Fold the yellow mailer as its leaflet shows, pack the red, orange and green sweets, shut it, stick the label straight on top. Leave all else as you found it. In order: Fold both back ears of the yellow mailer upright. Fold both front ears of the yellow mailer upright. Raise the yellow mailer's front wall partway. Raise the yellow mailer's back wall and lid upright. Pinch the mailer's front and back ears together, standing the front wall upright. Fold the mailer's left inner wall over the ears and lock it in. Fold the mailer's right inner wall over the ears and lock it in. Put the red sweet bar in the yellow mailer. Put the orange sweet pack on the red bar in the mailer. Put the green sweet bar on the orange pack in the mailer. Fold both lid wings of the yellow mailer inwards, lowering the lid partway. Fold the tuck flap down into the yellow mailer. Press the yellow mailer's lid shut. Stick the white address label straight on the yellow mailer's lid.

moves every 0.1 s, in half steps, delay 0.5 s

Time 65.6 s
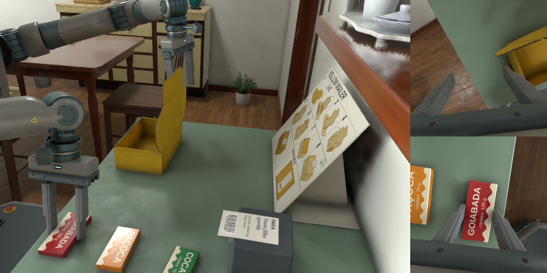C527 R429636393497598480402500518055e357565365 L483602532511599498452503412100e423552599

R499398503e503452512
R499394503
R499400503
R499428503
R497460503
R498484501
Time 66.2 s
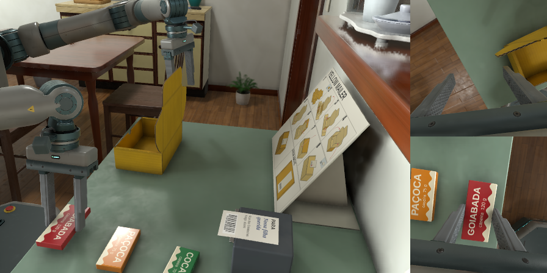C527 R429627393497598480402500518055e356560366 L483602532511599498452504412100e423552599

hold
hold
hold
R510496533500486500500
R521498563500470500500
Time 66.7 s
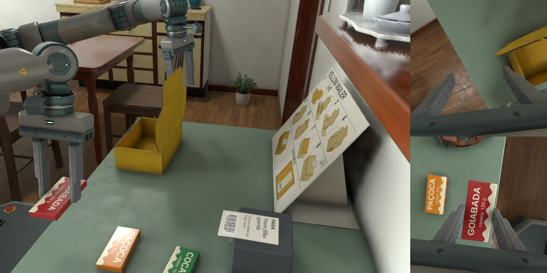C527 R429612393496598480402500518055e356554367 L483602532511599498452503412100e423552599

R531498589500458500500
R535498598499454498500
R536496600499452498500e554486544
R536496600500452500500
R538496599500452500500
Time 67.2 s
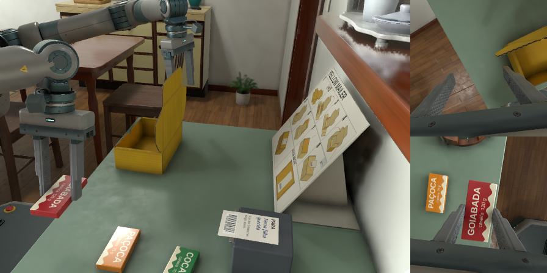C527 R430612397498598480401500512055e358554368 L483602532511599498452504412100e423552599

R536498600500452500500
R536498600502452499500
R535498598502450499500
R535498598500450500500
R536498600500452500500e552496558
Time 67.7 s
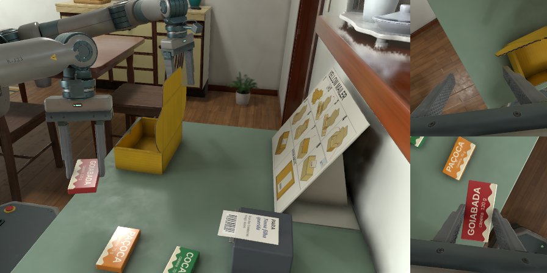C527 R438611417504598480402500479055e369552377 L483602532511599498452504412100e423552599

R536498600500452500500e551496560
R536498600502452499500e548498559
R536498600502452499500e549504561
R536498600501452497500e547504562
R535498598499452498500e546504565
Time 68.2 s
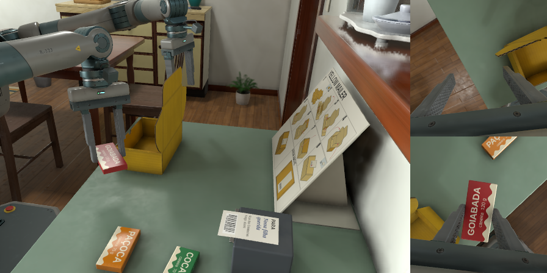C527 R445612437511598483415500447055e379551387 L483602532511599498452504412100e423552599

R533498599499452498500e545506566
R533498599500452500500e544508568
R534498601502452499500e542510569
R534500601502452499500e537508569
R532506597502454499500
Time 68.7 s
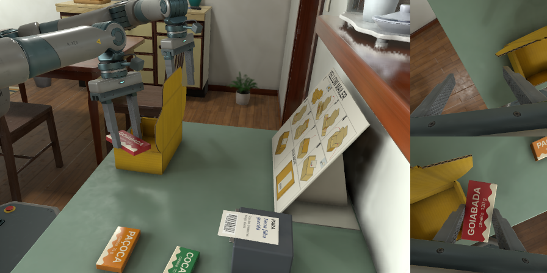C527 R453612457516598487438500421055e389551400 L483602533511599498452503412100e423552599

R525536576499462498500
R517572554501472497500
R509606529
R501620513
R497598503500498500500
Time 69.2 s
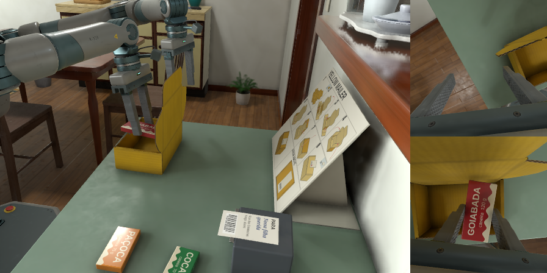C527 R460612478519598494468500405055e397552414 L483602533511599498452503412100e423552599

R497564499e508538503
R498530501e503516503
R498510501500500500515
R497502499
hold
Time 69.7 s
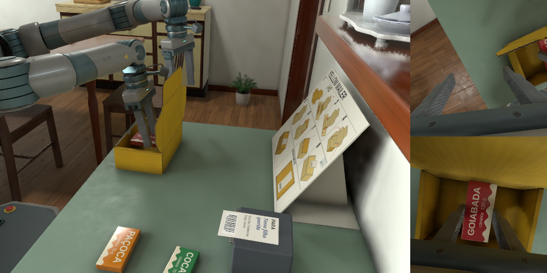C527 R463631485520598496480500402055e401563417 L483602533511599498452503412100e423552599

hold
R496492500
R488454503
R479410503
R473382493500504500500
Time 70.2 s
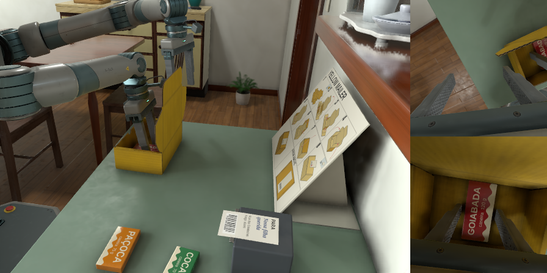C527 R463635485520598496480500402070e401565417 L483602533511599498452503412100e423552599

R468380473500508500500e475432478
R466412434500518500500
R468446398500528500500
R469474371500534500500
R468486359501538502500
R469488356500540500500e443500412
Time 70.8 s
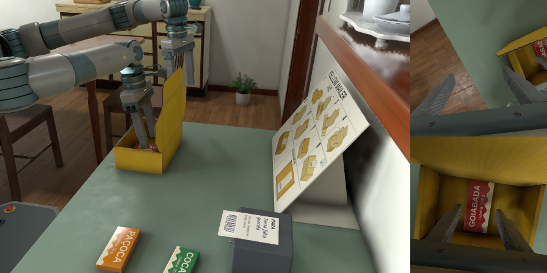C527 R460622484520598496479500402070e399556415 L483602533511599498452503412100e423552599

R469490356500544500508e442498419
R471490362498546501500e443500427
R474492367499550503500e444502433
R477492375498550501500
R484494380500550500500
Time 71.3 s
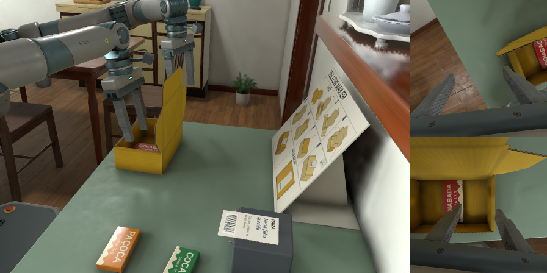C527 R454613463519598492460501409070e388553398 L483602533511599498452503412100e423552599

R493494385500550500500
R503496385500550500500
R512496385498552501500
R519498386498552501500e491502491
R525498388498550501500
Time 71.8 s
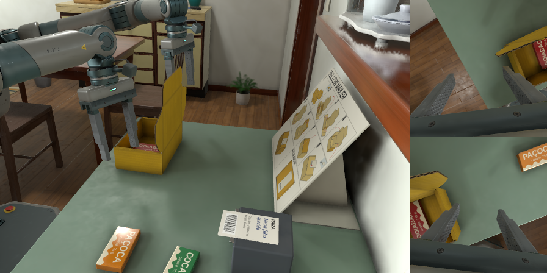C527 R449611435515598486432501427078e377552384 L483602533511599498452503412100e423552599

R529498388497550499500
R529502393497550499500
R528510400497550499500
R525522412499550498500
R520536427499550498500
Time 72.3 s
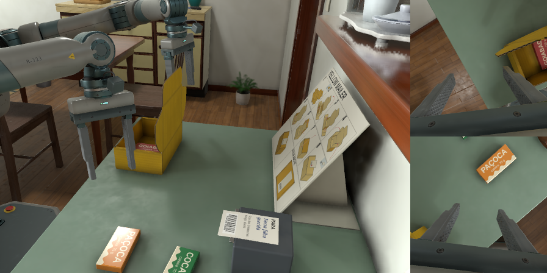C527 R451611411509598482410500456078e372554379 L483602532511599498452503412100e423552599

R516558447497550499500e525530517
R509572465497548499500e527534516
R505558482497534499500
hold
hold
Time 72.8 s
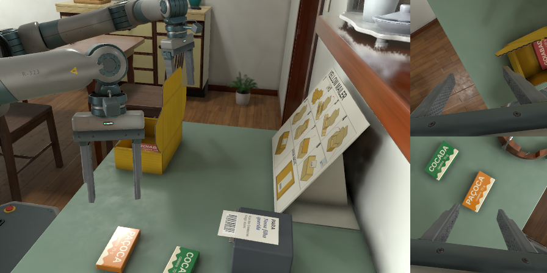C527 R457613391502598480400500490078e374557380 L483602532511599498452503412100e423552599

hold
hold
hold
R496536500500502500500 L498498501
R493570499500504500500
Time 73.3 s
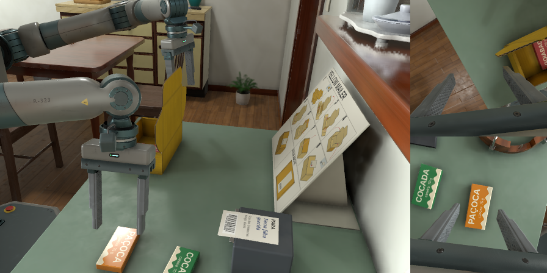C527 R459624384497598480401500516078e377561382 L483602532511599498452503412100e423552599

R492578497
R495556498
hold
hold
hold
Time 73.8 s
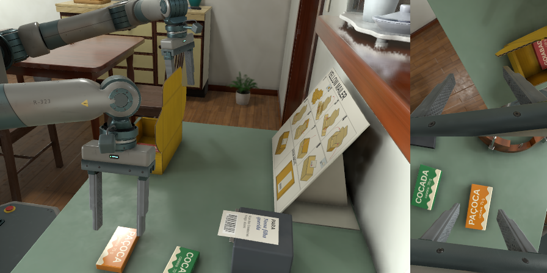C527 R459627384497598480401500517078e377563381 L483602533511599498452503412100e423552599

hold
R498500501500500500460
R498498501500500500460
R498498501500500500460
R498498501500500500460
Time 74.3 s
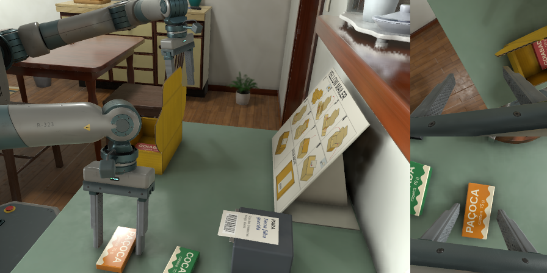C527 R458636384497598480402500518078e377567380 L483601532511599498452503412100e423552599

R498498501500500500490
R499498503500500500490
R499480503500500500490
R499450503
R498418501e503460512
R498400501e505450515
R496394502
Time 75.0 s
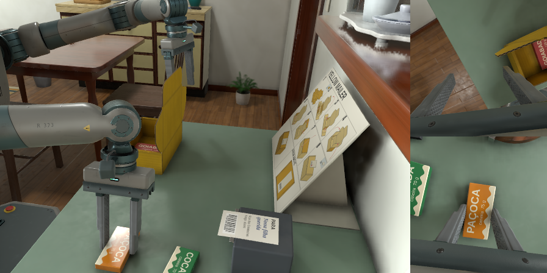C527 R458636384497598480402500518051e377567380 L483602532511599498452503412100e423552599

R499394503
R499414503
R498444501
hold
hold
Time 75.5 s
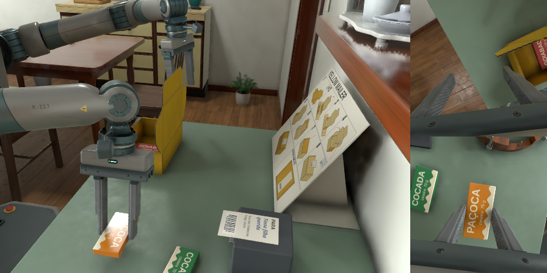C527 R458622384497598480402500518051e377560381 L483601532511599498452503412100e423552599

hold
hold
R495496533500484500500
R492498561500470500500
R488498586500458500500e498494501
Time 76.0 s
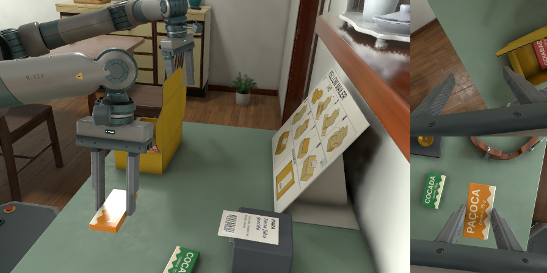C527 R458612384496598480402500518051e377555383 L483602532511599498452503412100e423552599

R487498593500454500500
R488498595500452500500
R488498595500452500500
R488498595502452499500
R488498595503452501500
R488498595503452501500e514496516
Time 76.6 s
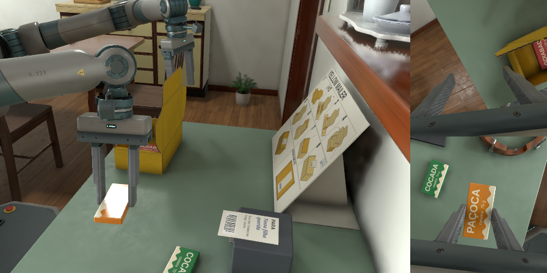C527 R458612393500598479400500502051e376554383 L483602532511599498452503412100e423552599

R488498595501452502500
R486498596500452500500
R486498596500452500500
R486498596500452500500
R488498597501452502500
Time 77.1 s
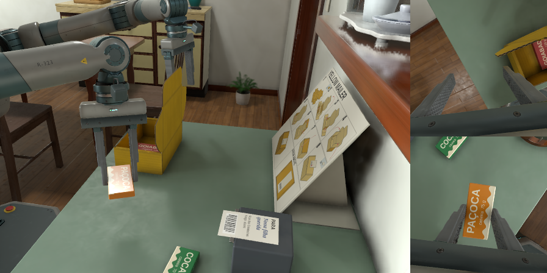C527 R455612412507598480405501468051e377554384 L483602532511599498452503412100e423552599

R493498602501452502500e529494535
R497498606501452502500
R506498611502452499500
R513498617502452499500
R524498623502454499500
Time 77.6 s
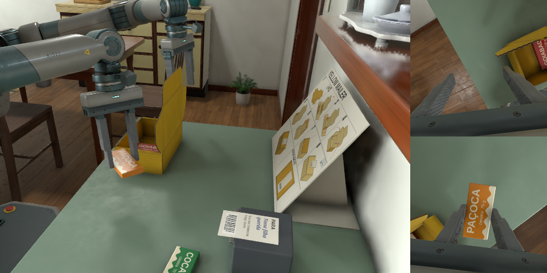C527 R453612431513598484422500438051e380553388 L483602532511599498452503412100e423552599

R533498628500454500500
R539498632500456500500e558504595
R541502631499458498500e555506598
R536522615501464497500e547514586
R530550592501470497500e539532568
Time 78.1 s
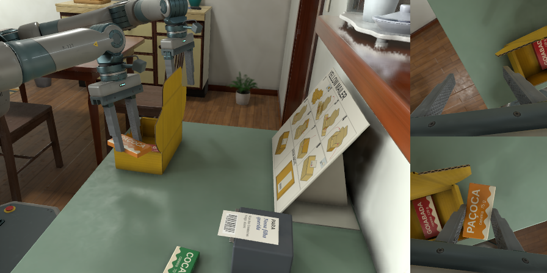C527 R454612454517598489447500415051e388552398 L483602532511599498452503412100e423552599

R519586557e527550536
R508606527502490499500
R501592508
R496564502
hold
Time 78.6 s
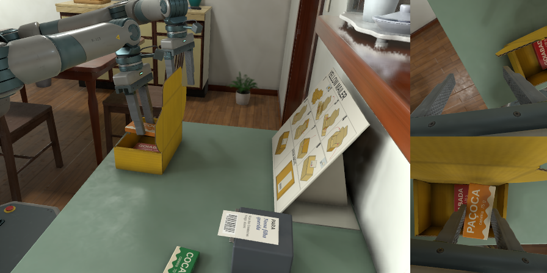C527 R462614479519598494474500403051e398554416 L483602533511599498452503412100e423552599

R497510499500500500515
R497502499
hold
hold
R497490499
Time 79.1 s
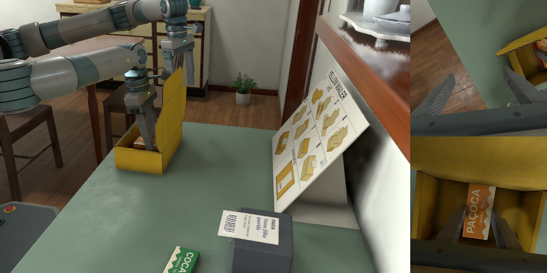C527 R464631484520598496480500402051e401563417 L483602532511599498452503412100e423552599

R490454502
R480412500
R471394480
R465402450e470450457
R463434411499502498500e456466426
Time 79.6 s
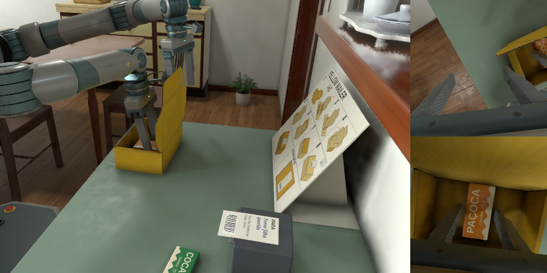C527 R464632484520598496480500402066e401563417 L483602533511599498452503412100e423552599

R464462385e444482404
R463480368
R462488361500502500500
R464488361499502498500
R468490359499502498509
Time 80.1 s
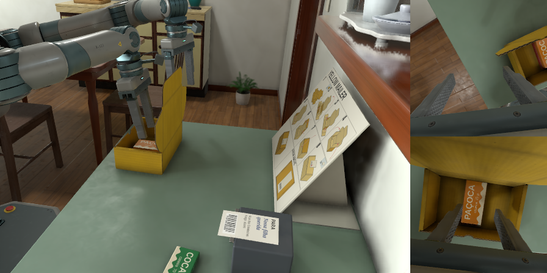C527 R459615478521598496480500402066e396554411 L483601533511599498452503412100e423552599

R474490358499502498500e423510410
R480492358499502498511
R496492359499502498500
R512494361498504496512
R536496366
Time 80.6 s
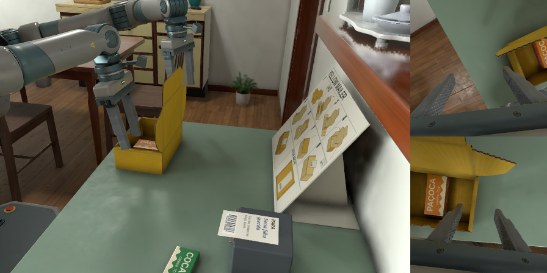C527 R452612451522597496479501402075e382555389 L483602533511599498452503412100e423552599

R557498372497504497512e485510485
R573498380497502497500
R582498385497502497516
R586496387498502495500
R588498388498504495500
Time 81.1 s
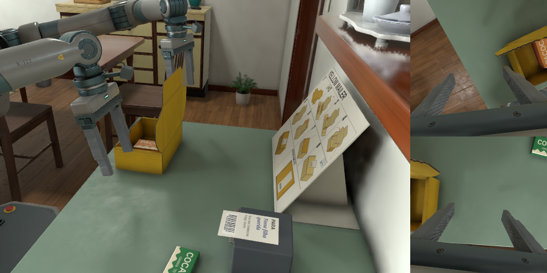C527 R453611422524597496477501403098e369558375 L483601532511599498452503412100e423552599

R588498388498504495500
R588498388498504495500
R586506394
R582518400497502493500
R568548417495504494500
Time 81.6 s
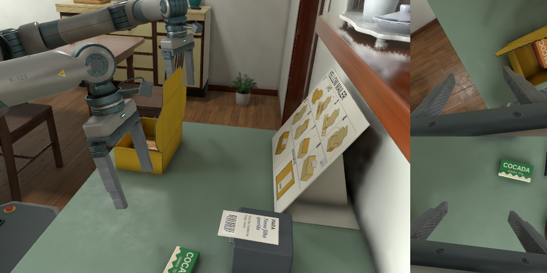C527 R469611398525597495476501403126e371560377 L483602532511599498452503412100e423552599

R550578436495504494500
R529576463
R514550483e514524518
Re509508511
hold
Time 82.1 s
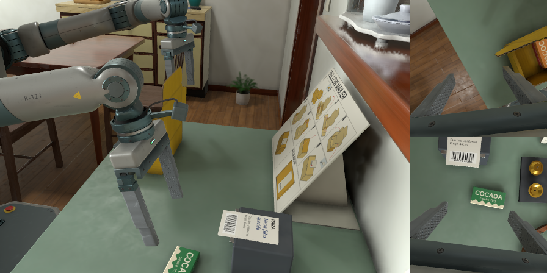C527 R486614376528596494474502403126e383563388 L483602532511599498452504412100e423552599

R499498503499500498500
hold
hold
R497528503500504500500
R497556503500508500500
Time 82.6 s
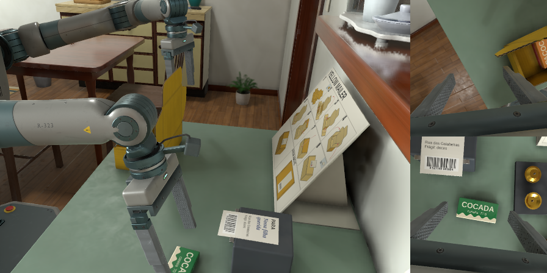C527 R490624371529595492473500404126e386568391 L483601532511599498452504412100e423552599

R497570503
R498560501
R496536502
hold
hold
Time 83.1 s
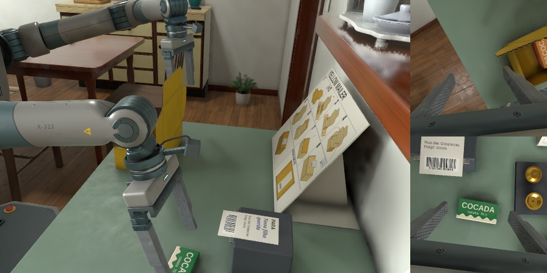C527 R490628371529595492471500404126e386570390 L483601532511599498452503412100e423552599

hold
R497498503500500500460
R497498503500500500460
R497498503500500500460
R496498502499500498460
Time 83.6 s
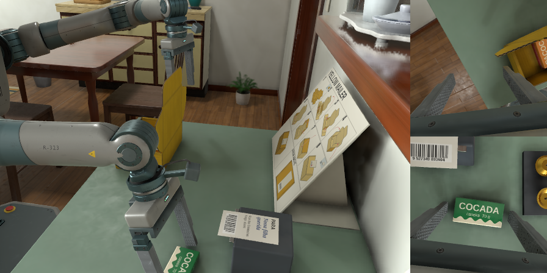C527 R490636371529595491469501405126e386574389 L483602532511599498452503412100e423552599

R496492502499500498490
R496466502500500500490
R498434501500500500490
R497408503
R497398503
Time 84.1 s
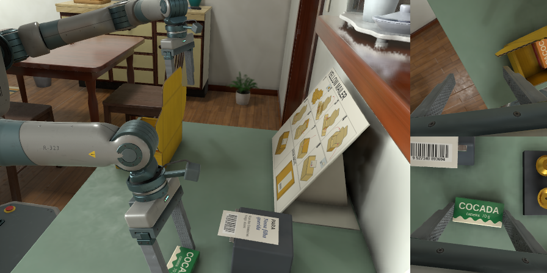C527 R491636371529595491469501405099e386574389 L483602532511599498452503412100e423552599

R497396503
R496402502
R497428503
hold
hold
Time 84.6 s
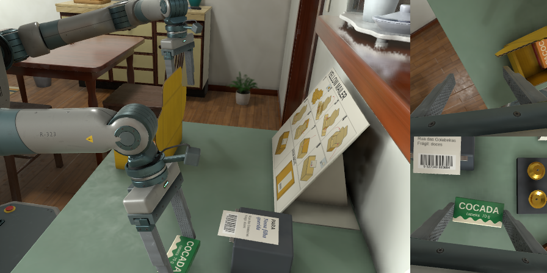C527 R490624371529595491469501405099e386569390 L483602532511599498452503412100e423552599

hold
R496496502
hold
hold
hold
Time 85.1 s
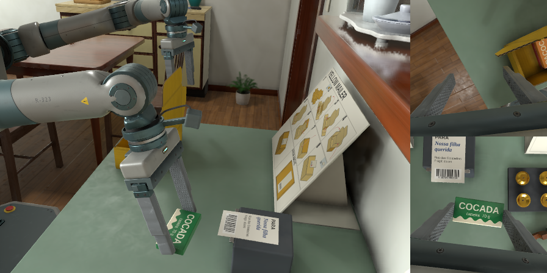C527 R491612371529595491469501405099e388562394 L483602532511599498452503412100e423552599

R495496502
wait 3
R480496524e481494478
R461496546500498500500
R447496563
R432498578
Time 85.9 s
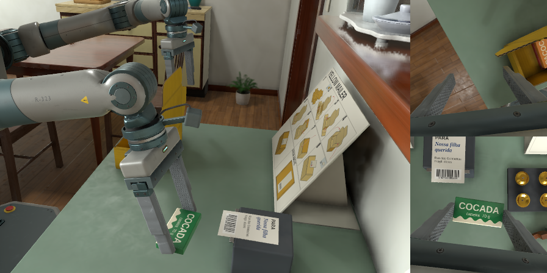C527 R490611371529595491469500405099e388562394 L483602532511599498452503412100e423552599

R421498594503496501500
R412498607e443498446
R408498613501494502500e450496457
R404496615e459492468
R405496617501494502500e467494475
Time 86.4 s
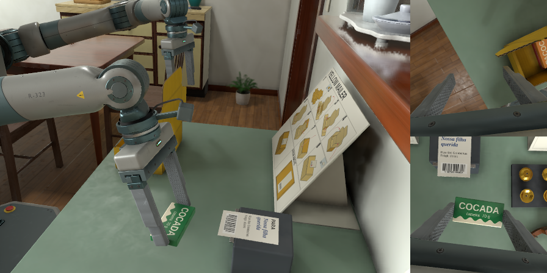C527 R485611378530595490470500405099e379561384 L483601532511599498452503412100e423552599

R407496616e477492484
R411498619503496501500e488492492
R418498622503496503500e502490504
R432498627e519488518
R453498635501496502500e540484537
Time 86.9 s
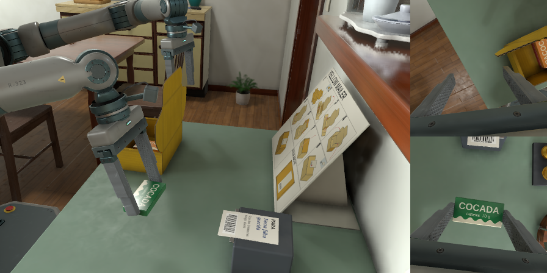C527 R468611399530595491472500404099e368559374 L483602532511599498452503412100e423552599

R476500642501494502500
R496502644
R511502644
R522502643500496500500e583486592
R529500643
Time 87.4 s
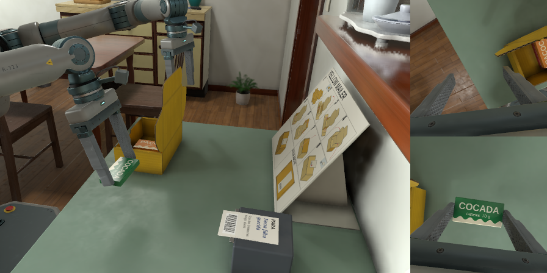C527 R452611423530595493475501403099e368557374 L483602532511599498452503412100e423552599

R534498640
R538498639502496499500
R541504635
R538514630e563504612
R530546601499498498500
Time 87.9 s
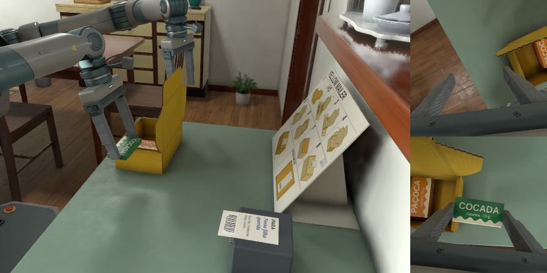C527 R453612452529595493478500403099e383554391 L483602532511599498452503412100e423552599

R516584561
R504592524
R501572506
R497540499
R497516499502500499515
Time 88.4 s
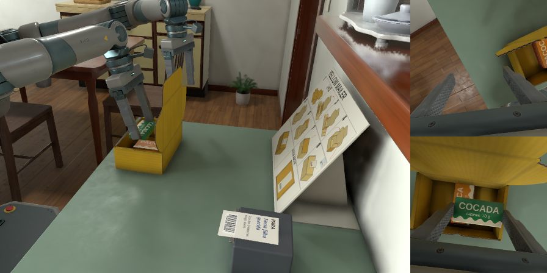C527 R460613480529596494479500402099e397553413 L483602533511599498452503412100e423552599

hold
hold
hold
R498496501
R490470502
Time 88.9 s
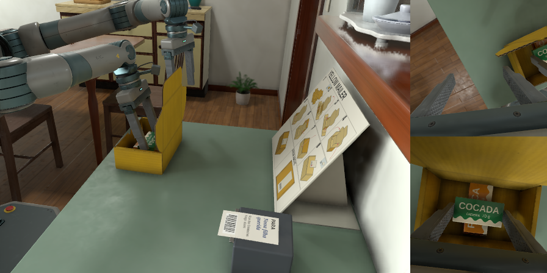C527 R462628485530595494480500402099e400561415 L483602532511599498452503412100e423552599

R477432503e492460501
R469412485499496503500e483450486
R467414456501492506500e474456466
R472434423500488511500e462472440
R478452396499486513486
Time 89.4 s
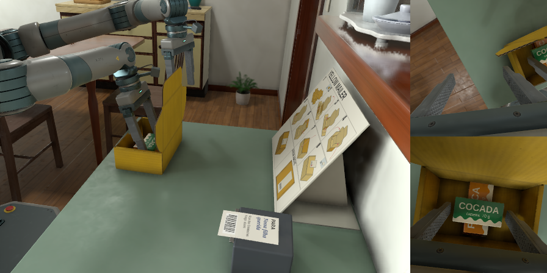C527 R462627485530595494480501402114e400561415 L483602533511599498452503412100e423552599

R480466382498484516500
R482472377498482516500
R482474377498482516500
R482474377498482516500
R492472379498482516500e463500451
